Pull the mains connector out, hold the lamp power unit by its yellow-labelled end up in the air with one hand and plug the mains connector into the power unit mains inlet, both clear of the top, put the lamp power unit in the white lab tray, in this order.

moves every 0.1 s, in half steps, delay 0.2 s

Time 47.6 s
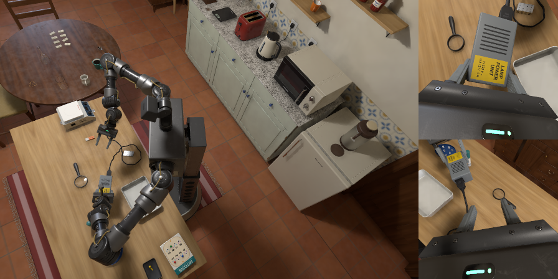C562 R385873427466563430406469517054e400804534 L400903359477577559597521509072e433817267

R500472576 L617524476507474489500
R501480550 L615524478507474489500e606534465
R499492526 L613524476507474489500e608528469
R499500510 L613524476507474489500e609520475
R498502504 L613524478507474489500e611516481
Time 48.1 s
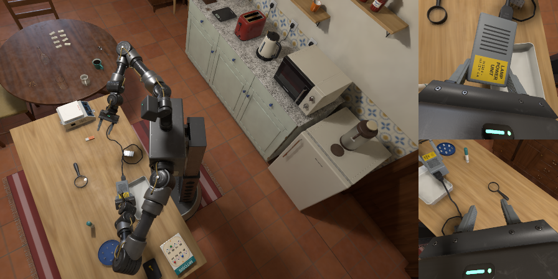C562 R386866443467563430406469517054e417801551 L429909353471577556594511533072e457827257

L611522479505474490500e604512487
L605528479505476490500
L584536481505480492500
L560542486503486494500e540520506
L533540493e521520506
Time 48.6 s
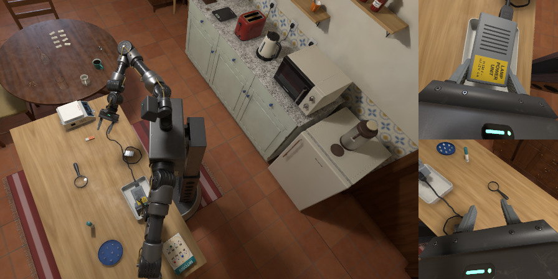C562 R386866444467564430406469517054e418801551 L455915347466578552585502552072e479831254

L512528499502498500500
L502514500
hold
hold
L500508500
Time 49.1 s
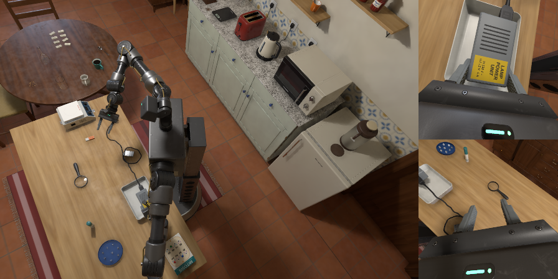C562 R386866444467564430406469517054e418801551 L459921346466579551583500555072e481836255

L500518498
L503534494
L503546492
L503550492500500500500
L501546494
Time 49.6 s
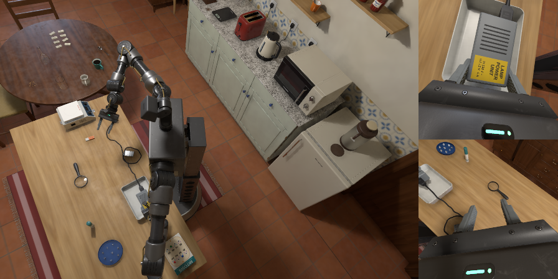C562 R386866444467564430406469517054e418801551 L459928345466578552583500555072e480839257

L500538496
L500528500
L502518500
L502512500
hold
